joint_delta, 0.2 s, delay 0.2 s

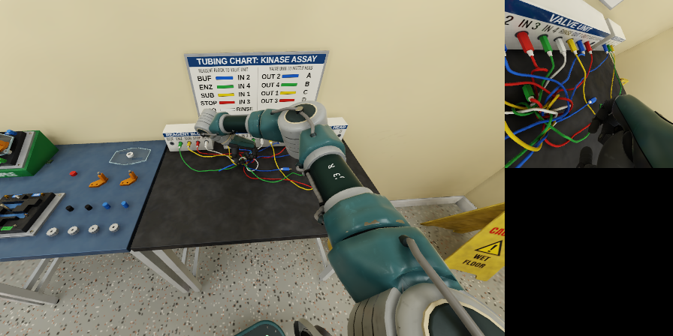R joints 90 21 -111 57 -104 106 -66, 613 -228 82, -31 -6 -95, 8 -100 3, 10, tips 17 29 107, 18 65 108, 6 43 74, -10 40 66, -22 39 59. Torso joints 725. Base. Head -24 46. Camera 129 -36 597, 63 -28 -72, -40 -91 0

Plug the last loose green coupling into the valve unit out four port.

R522491549460524461508501t500500500i499500499m500501499r500500499l500500499 B500500500
